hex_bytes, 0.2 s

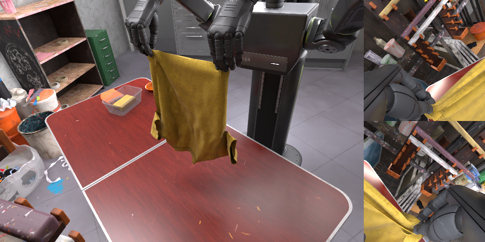R -99 197 555, 0 100 0, -59 0 -81, 0, tips 14 36 105, 19 45 106, 3 41 107, -11 38 102, -23 40 92. L 60 197 438, 0 100 0, 59 0 80, 0, tips 11 -37 104, 18 -42 105, 2 -43 107, -10 -38 102, -23 -40 92. Base. Camera 619, -6 60 80, 99 10 0

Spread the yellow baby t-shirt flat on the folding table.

800800800800800800FFF800800800800800800800800800800800800800800800800800800800800800FFF800800800800800800800800800800800800800800800800800800
